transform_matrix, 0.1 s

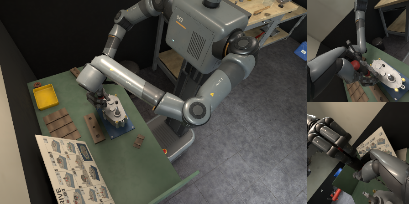R 504 -88 1084, -31 95 -1, 95 31 0, 5, tips 17 36 124, 24 57 125, 6 57 125, -14 57 121. L 516 -116 1140, 0 -1 -100, 34 94 -1, 20, tips 17 -31 123, 25 -68 124, 6 -66 124, -13 -40 64. Base. Camera 698 392 1807, -42 -39 -82, -77 63 10
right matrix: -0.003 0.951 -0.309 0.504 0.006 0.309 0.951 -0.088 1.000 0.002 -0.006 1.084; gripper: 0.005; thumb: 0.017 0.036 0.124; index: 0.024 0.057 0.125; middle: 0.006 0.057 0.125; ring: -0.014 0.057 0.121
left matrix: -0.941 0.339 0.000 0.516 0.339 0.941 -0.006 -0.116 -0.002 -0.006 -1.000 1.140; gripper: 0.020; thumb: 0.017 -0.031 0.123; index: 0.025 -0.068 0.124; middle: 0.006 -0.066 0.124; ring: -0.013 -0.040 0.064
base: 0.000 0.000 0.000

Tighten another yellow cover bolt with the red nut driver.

right matrix: -0.003 0.951 -0.309 0.504 0.005 0.309 0.951 -0.089 1.000 0.002 -0.006 1.084; gripper: 0.003; thumb: 0.017 0.037 0.124; index: 0.024 0.057 0.124; ring: -0.014 0.058 0.121
left matrix: -0.887 0.461 -0.004 0.515 0.461 0.887 -0.002 -0.116 0.003 -0.004 -1.000 1.139; gripper: 0.039; thumb: 0.017 -0.018 0.124; index: 0.026 -0.075 0.125; middle: 0.006 -0.075 0.125; ring: -0.013 -0.040 0.066
